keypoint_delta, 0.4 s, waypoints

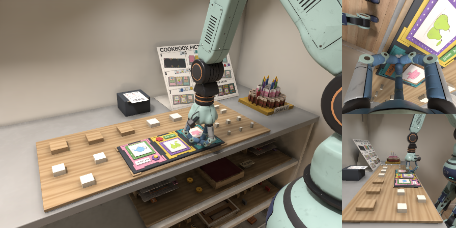R 111 435 671, 0 100 0, -50 0 87, 7, tips 0 -12 133, 10 5 133, -10 5 133. Base. Camera 460, 1 44 90, 100 -2 0

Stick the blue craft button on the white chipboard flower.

R500500500506499490494499510t500494500i506504500m495503500
